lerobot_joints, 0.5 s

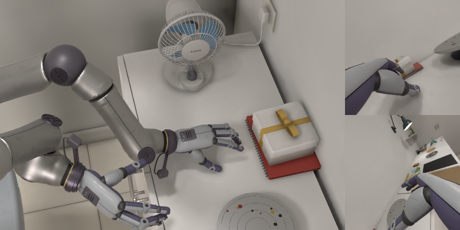R joints -37 15 132 79 -74 30, 460 -194 277, 93 14 -35, 12 -99 -7, 106, tips 16 -12 136, 28 115 137, 5 116 138, -18 116 134. L joints -25 65 91 34 -51 -31, 689 -9 25, 58 -9 -81, -81 0 -58, 62, tips 47 -32 136, 28 -110 138, 5 -110 138, -17 -111 134. Camera 365 -781 1362, 14 57 -81, 97 -26 -1
{"right_j1.pos": -37.0, "right_j2.pos": 15.1, "right_j3.pos": 131.9, "right_j4.pos": 79.1, "right_j5.pos": -73.7, "right_j6.pos": 30.4, "right_grip.pos": 100, "right_thumb_x.pos": 16.4, "right_thumb_y.pos": -12.2, "right_thumb_z.pos": 135.7, "right_index_x.pos": 28.4, "right_index_y.pos": 114.7, "right_index_z.pos": 137.3, "right_middle_x.pos": 5.5, "right_middle_y.pos": 115.8, "right_middle_z.pos": 137.9, "right_ring_x.pos": -17.6, "right_ring_y.pos": 115.8, "right_ring_z.pos": 133.9, "left_j1.pos": -25.0, "left_j2.pos": 64.7, "left_j3.pos": 90.8, "left_j4.pos": 34.3, "left_j5.pos": -51.3, "left_j6.pos": -30.9, "left_grip.pos": 58, "left_thumb_x.pos": 47.4, "left_thumb_y.pos": -31.8, "left_thumb_z.pos": 136.4, "left_index_x.pos": 27.9, "left_index_y.pos": -109.7, "left_index_z.pos": 138.0, "left_middle_x.pos": 5.5, "left_middle_y.pos": -109.9, "left_middle_z.pos": 138.3, "left_ring_x.pos": -17.2, "left_ring_y.pos": -111.0, "left_ring_z.pos": 133.9}

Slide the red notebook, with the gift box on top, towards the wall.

{"right_j1.pos": -37.0, "right_j2.pos": 15.1, "right_j3.pos": 131.9, "right_j4.pos": 79.1, "right_j5.pos": -73.7, "right_j6.pos": 30.4, "right_grip.pos": 100, "right_thumb_x.pos": 16.4, "right_thumb_y.pos": -12.1, "right_thumb_z.pos": 135.7, "right_index_x.pos": 28.4, "right_index_y.pos": 114.7, "right_index_z.pos": 137.3, "right_middle_x.pos": 5.5, "right_middle_y.pos": 115.7, "right_middle_z.pos": 137.9, "right_ring_x.pos": -17.6, "right_ring_y.pos": 115.8, "right_ring_z.pos": 133.9, "left_j1.pos": -31.6, "left_j2.pos": 50.8, "left_j3.pos": 106.7, "left_j4.pos": 41.7, "left_j5.pos": -53.6, "left_j6.pos": -32.8, "left_grip.pos": 100, "left_thumb_x.pos": 16.1, "left_thumb_y.pos": 13.8, "left_thumb_z.pos": 135.3, "left_index_x.pos": 28.3, "left_index_y.pos": -114.4, "left_index_z.pos": 137.9, "left_middle_x.pos": 5.5, "left_middle_y.pos": -115.2, "left_middle_z.pos": 138.0, "left_ring_x.pos": -17.9, "left_ring_y.pos": -116.0, "left_ring_z.pos": 134.0}
